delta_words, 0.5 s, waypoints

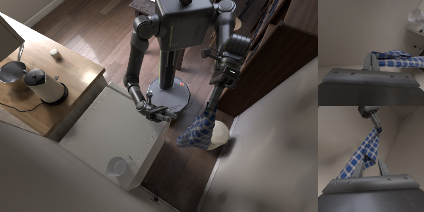R 66 721 256, 67 -57 -47, -74 -50 -45, 43. L 176 487 216, -40 38 -84, 0 91 41, 3. Camera 1103, 1 92 40, 100 -1 0

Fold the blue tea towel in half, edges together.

R right 23 near 16 tipnear 17 cw 12 tipleft 3 L right 0 tipaway 0 close 3
